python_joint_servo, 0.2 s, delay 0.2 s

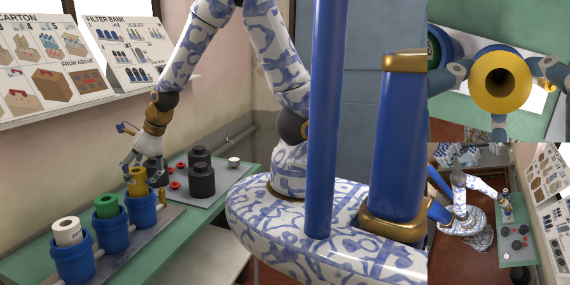R joints -53 16 -25 130 32 11 91, 448 217 170, 39 20 -90, 2 -98 -20, 52, tips 0 -34 146, 31 17 146, -28 16 146. Torso joints 566. Base. Camera -276 679 541, 64 -70 -32, -75 -66 -5
arm.servo_j([-0.925, 0.284, -0.445, 2.275, 0.551, 0.187, 1.597])
arm.gripper.move(0.052)
arm.move_thumb(0.000, -0.034, 0.146)
arm.move_index(0.031, 0.017, 0.146)
arm.move_middle(-0.028, 0.016, 0.146)
torso.move(0.566)
base.move(0.000, 0.000, 0.000)

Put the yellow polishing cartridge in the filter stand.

arm.servo_j([-0.727, 0.340, -0.228, 2.295, 0.664, 0.084, 1.470])
arm.gripper.move(0.037)
arm.move_thumb(0.000, -0.014, 0.139)
arm.move_index(0.006, -0.002, 0.133)
arm.move_middle(-0.008, 0.003, 0.137)
